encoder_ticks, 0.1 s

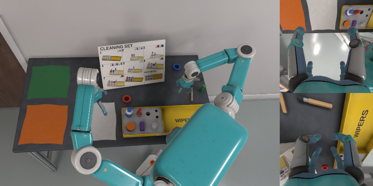R joints 53 94 -59 140 89 -77 -32, 290 -349 930, -1 1 -100, -3 100 1, 40, tips 0 -27 123, 26 0 123, 0 27 123, -27 0 123. L joints 111 48 -70 72 -69 110 -37, 491 174 1222, 0 0 -100, 0 -100 0, 126, tips 0 73 123, 73 0 123, 0 -73 123, -73 0 123. Torso joints 443. Base. Camera 87 436 2167, 27 -41 -87, -75 -66 8
2647,3120,1378,3640,3061,1175,1687,40,0,-27,123,26,0,123,0,27,123,-27,0,123,3313,2591,1254,2863,1263,3304,1626,126,0,73,123,73,0,123,0,-73,123,-73,0,123,443,0,0,2048

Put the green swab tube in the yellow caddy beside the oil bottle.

2596,3237,1375,3651,3079,1251,1597,40,0,-26,124,26,0,123,0,27,123,-27,0,123,3313,2591,1254,2864,1263,3304,1626,126,0,73,123,73,0,123,0,-73,123,-73,0,123,443,0,0,2048
